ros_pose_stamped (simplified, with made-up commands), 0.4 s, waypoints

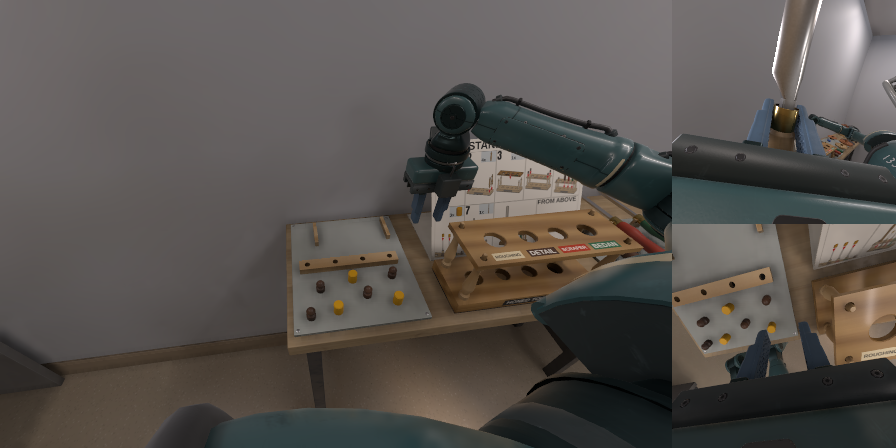R 416 -379 166, 2 0 -100, -29 -96 -1, 36. L 336 342 506, 46 -83 32, -87 -48 1, 26. Base. Head -25 42. Camera 106 -35 525, 67 -31 -67, -42 -91 0
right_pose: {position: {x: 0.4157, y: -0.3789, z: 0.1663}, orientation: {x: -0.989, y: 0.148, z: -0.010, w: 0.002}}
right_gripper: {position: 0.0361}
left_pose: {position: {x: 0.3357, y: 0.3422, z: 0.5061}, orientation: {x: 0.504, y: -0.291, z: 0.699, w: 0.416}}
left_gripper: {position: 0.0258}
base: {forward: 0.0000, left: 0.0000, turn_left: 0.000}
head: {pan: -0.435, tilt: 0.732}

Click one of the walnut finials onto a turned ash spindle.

right_pose: {position: {x: 0.4324, y: -0.3392, z: 0.0180}, orientation: {x: -0.989, y: 0.146, z: -0.008, w: 0.003}}
left_pose: {position: {x: 0.3354, y: 0.3416, z: 0.5071}, orientation: {x: 0.503, y: -0.291, z: 0.699, w: 0.416}}
left_gripper: {position: 0.0001}
base: {forward: -0.0002, left: 0.0000, turn_left: 0.000}
